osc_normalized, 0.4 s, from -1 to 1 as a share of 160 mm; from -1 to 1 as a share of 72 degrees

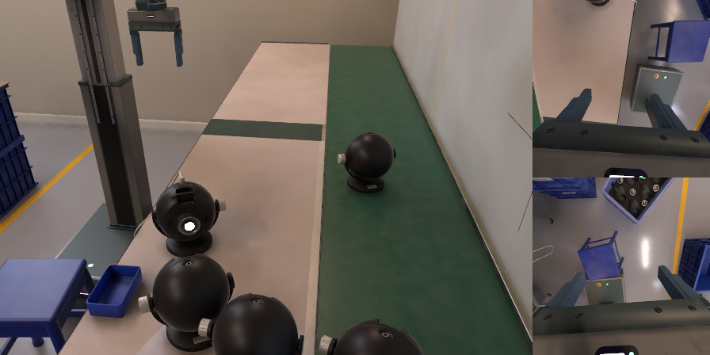R 724 -240 322, 0 0 -100, 0 -100 0, 110. L 362 411 360, 1 0 -100, 4 -100 0, 89. Camera 1375 817 639, -86 -12 -50, -14 99 0

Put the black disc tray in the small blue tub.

[0.000, 0.000, 0.000, 0.000, 0.000, 0.000, -1.00, 0.343, 0.193, -0.221, 0.020, -0.069, 0.300, 0.78]
